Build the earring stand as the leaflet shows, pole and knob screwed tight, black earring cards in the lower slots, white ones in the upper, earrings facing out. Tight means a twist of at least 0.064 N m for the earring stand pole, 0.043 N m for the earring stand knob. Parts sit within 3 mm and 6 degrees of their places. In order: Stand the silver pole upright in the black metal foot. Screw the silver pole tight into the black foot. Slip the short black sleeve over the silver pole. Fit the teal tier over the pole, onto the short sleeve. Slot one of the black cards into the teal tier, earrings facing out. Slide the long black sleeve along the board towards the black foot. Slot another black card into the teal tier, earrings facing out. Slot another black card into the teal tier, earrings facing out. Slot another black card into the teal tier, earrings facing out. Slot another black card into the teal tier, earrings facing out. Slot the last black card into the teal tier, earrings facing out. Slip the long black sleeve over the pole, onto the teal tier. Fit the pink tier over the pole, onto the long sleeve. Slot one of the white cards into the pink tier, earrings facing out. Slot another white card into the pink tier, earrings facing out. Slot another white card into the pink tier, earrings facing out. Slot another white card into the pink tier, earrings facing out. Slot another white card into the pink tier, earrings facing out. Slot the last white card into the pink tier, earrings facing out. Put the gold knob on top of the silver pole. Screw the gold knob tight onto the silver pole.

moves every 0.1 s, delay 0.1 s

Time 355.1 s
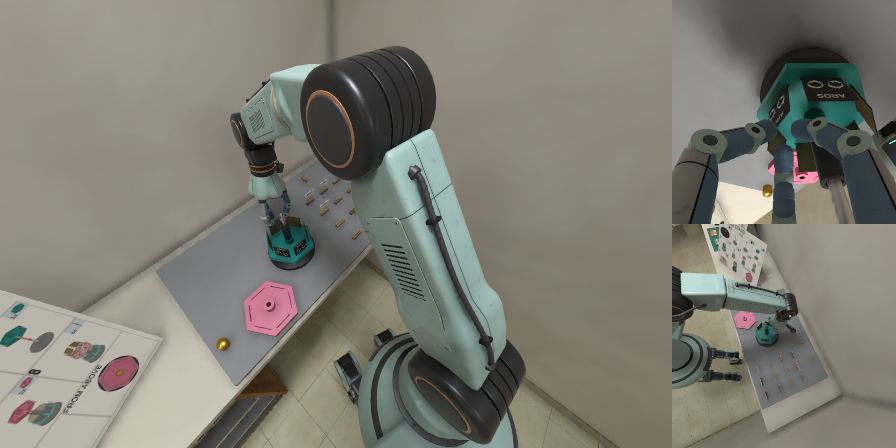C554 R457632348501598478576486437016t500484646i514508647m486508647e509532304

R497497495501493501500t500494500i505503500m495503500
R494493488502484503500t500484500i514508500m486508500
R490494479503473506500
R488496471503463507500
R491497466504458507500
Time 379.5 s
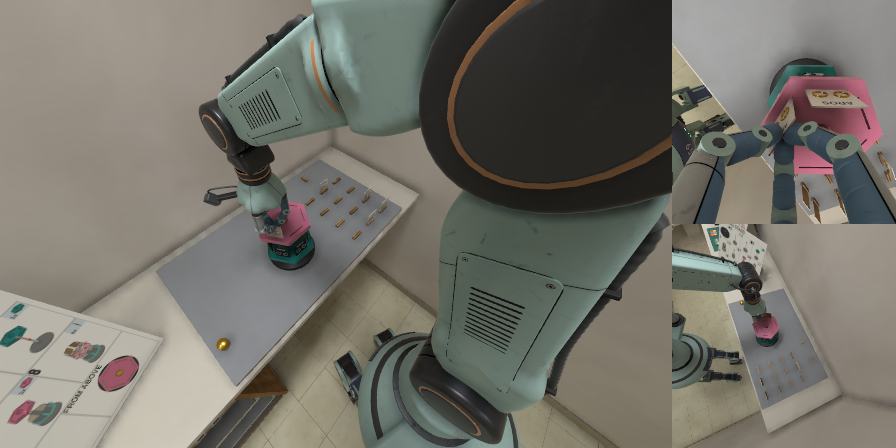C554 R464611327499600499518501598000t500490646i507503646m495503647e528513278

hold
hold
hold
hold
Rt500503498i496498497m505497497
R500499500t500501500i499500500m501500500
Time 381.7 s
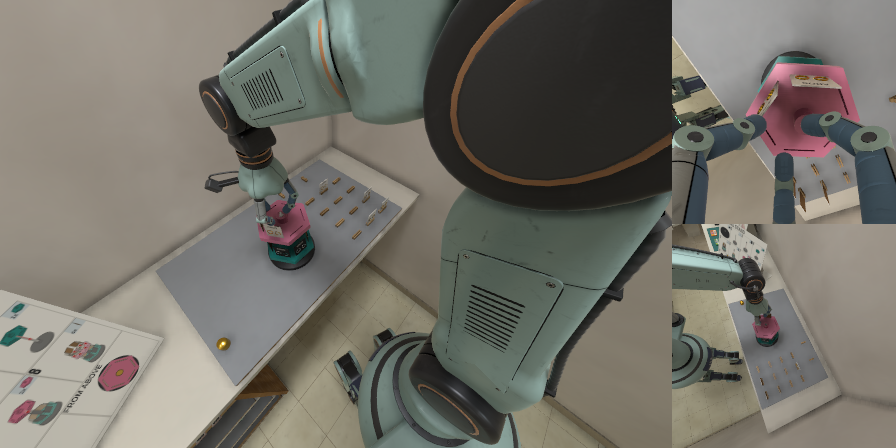C554 R467605337500600502506498600036t500474647i523513646m477513647e528514280

R519516553505480497500
R521524554505479497500
R521528551505479496500
R520530550505479495500
R518530550505479495500
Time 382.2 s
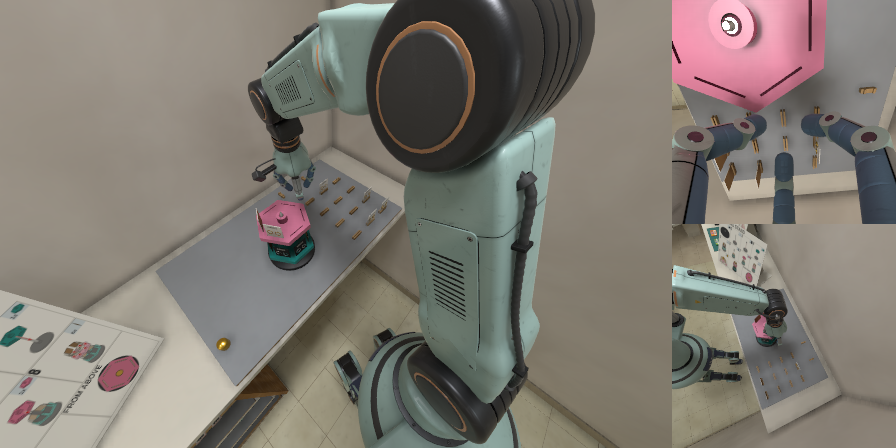C554 R478618365504599509467492594036t500474647i523513646m477513647e522521295

R517529551505479495500
R517529553505480495500
R516528553505480495500
R515528550504481495500
R514527543504483495500
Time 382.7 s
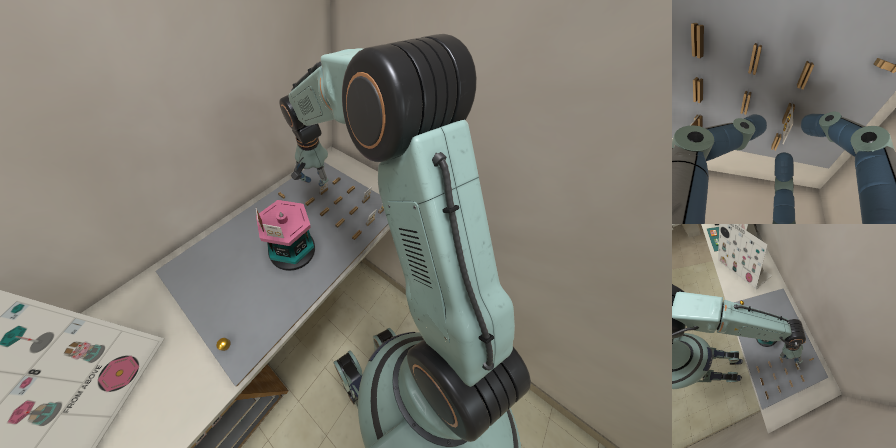C554 R487633394507598518434491575036t500474647i523513646m477513647e518534313

R511526532503487496500
R505521517502493498500
R501514506502497499500
R500506502
hold
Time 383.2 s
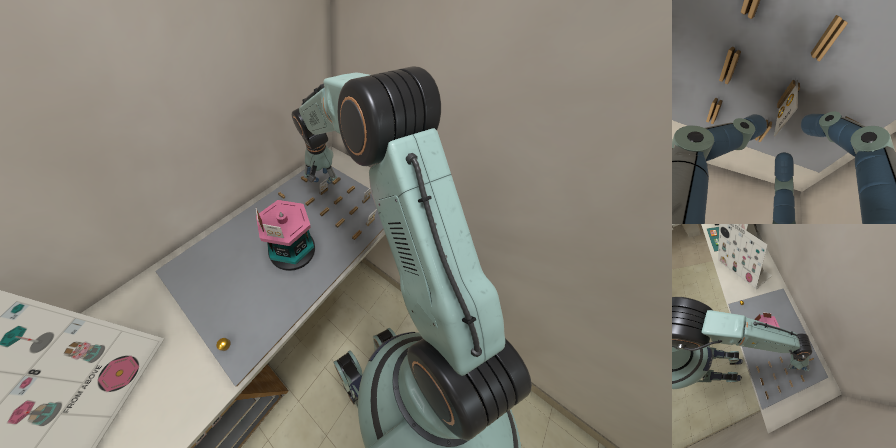C554 R490642403509597522424492565036t500474647i523513646m477513647e517541320

R500500500500500500500
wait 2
R499507500t500505500i496498500m505497499
R499513501
R499514501t500505500i496498500m505497500
R499511500t500505500i496498500m504497500
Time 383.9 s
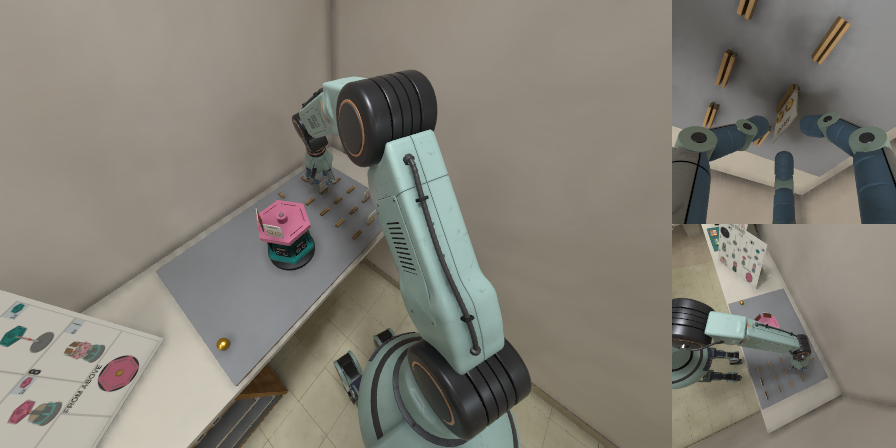C554 R489646403509597522424492565028t500478647i520511646m481511646e517543321

R500506499t500505500i496498500m504498500
R500502500t500505500i496498500m505497500
Rt500505500i496498500
Rt500505500i496498500m504497500
Rt500505500i496498500m505497500
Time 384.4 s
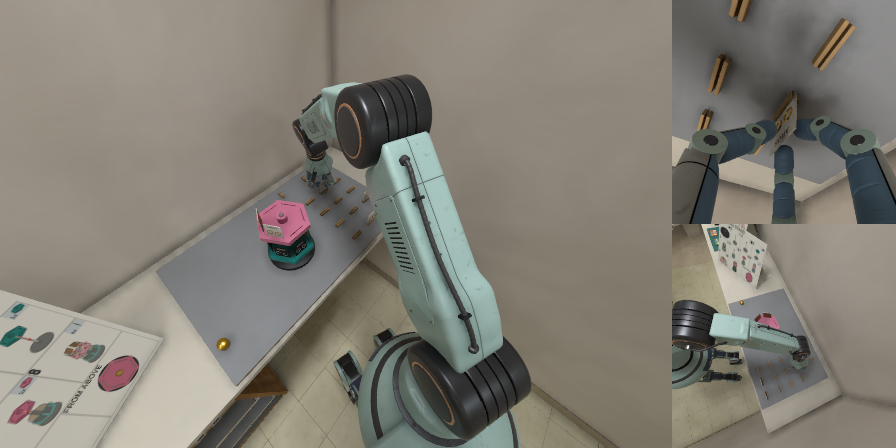C554 R489648403509597522424492565015t500485647i515508647m487508647e516544321

Rt500505500i496498500m505497500
Rt500505500i496498500m505497500
Rt500505500i496498500m505497500
Rt500500499i496497500m501500500
Rt500499499i495497500m500500499
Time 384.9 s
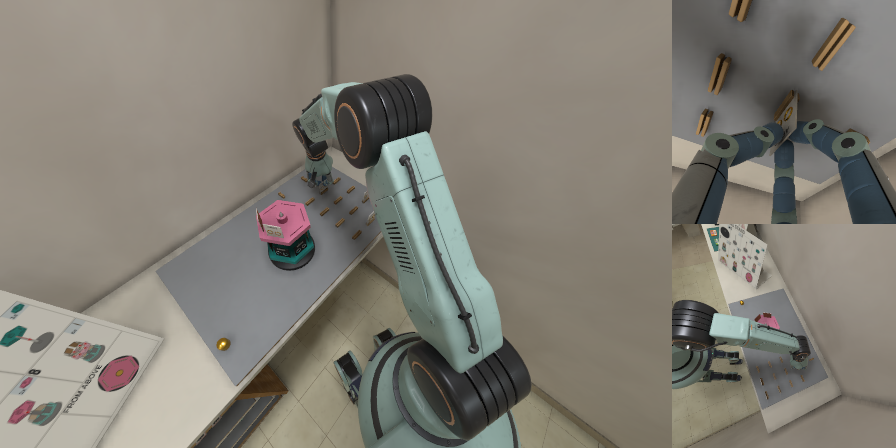C554 R489648403509597522424492565004t500491647i510506647m492506648e516544321

Ri495497499
R500499500t500503499i498498499m503497498
R500494500t500506498i495496496m508495497
R500488499500502500500t500509496i493495494m511493494
R497481494500509503500m509494495
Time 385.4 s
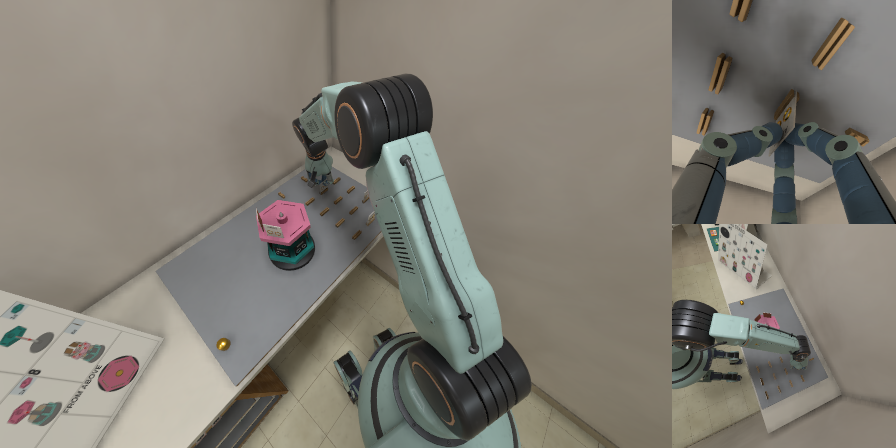C554 R489646403509597522425492565001t500490647i507504647m493504647e517543320

R493475488499518506500i492495495
R488473482498530508500
R485474476497539510500t500507497i493496496
R484475474496543511500
R484476474496543510500
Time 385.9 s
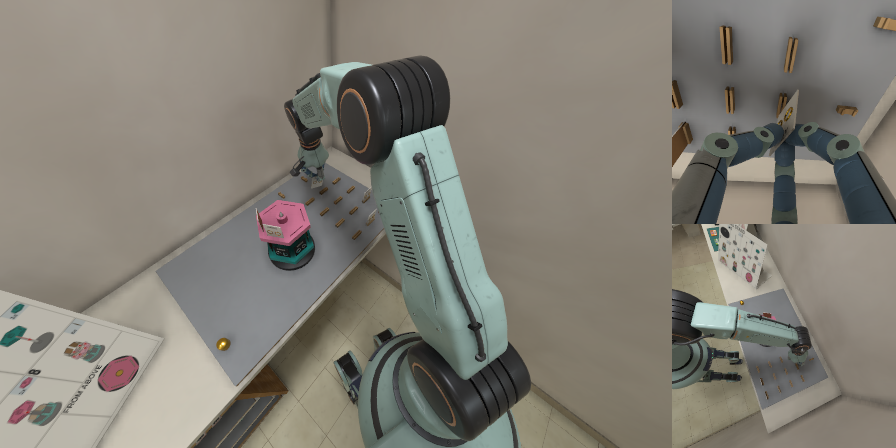C554 R484633394505599516468486594000t500491646i507504646m494504646e518535313

R483476473495544509500
R484475473495544509500
R484475474494544508500
R484475474493544507500
R484476476493544506500
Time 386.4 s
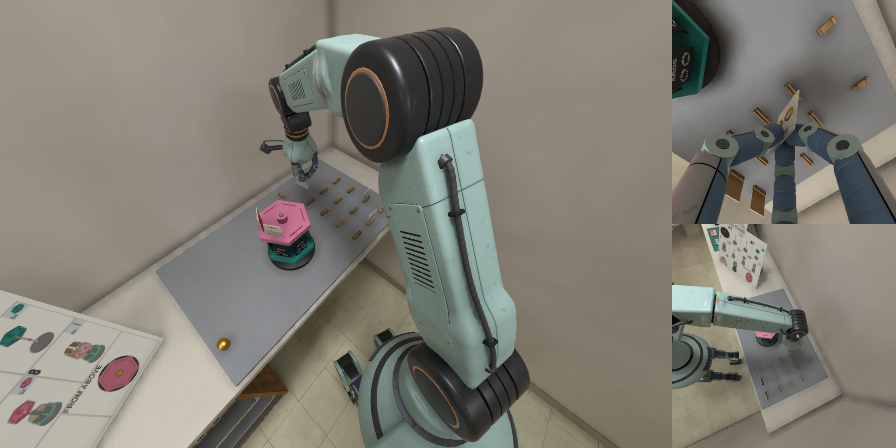C554 R475619379498600506550496587000t500491647i507504646m494504646e519528305

R483476476492544505500
R483477476491544504500
R484479475491544503500
R484481474490544502500
R485485473490543502500
